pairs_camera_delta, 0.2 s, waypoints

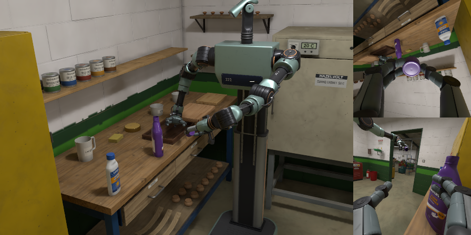R -4 41 2110, -1 21 -98, -99 -15 -2, 84, tips 0 -51 145, 12 50 147, -12 50 147. L 67 66 1534, -55 28 79, -82 0 -57, 31, tips 0 25 146, 12 -22 146, -12 -25 147. Camera 947, -4 -94 -35

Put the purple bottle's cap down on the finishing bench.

R: position x=+28 y=+4 z=-61 rotation rx=-6.7 ry=-0.1 rz=+6.4 grip=+1 thumb thumb_x=+0 thumb_y=-1 thumb_z=+0 index index_x=+0 index_y=+1 index_z=+0 middle middle_x=+0 middle_y=+1 middle_z=+0 | L: position x=-2 y=+0 z=+0 grip=-15 thumb thumb_x=+0 thumb_y=-10 thumb_z=-3 index index_x=+0 index_y=+6 index_z=-1 middle middle_x=+0 middle_y=+12 middle_z=-3
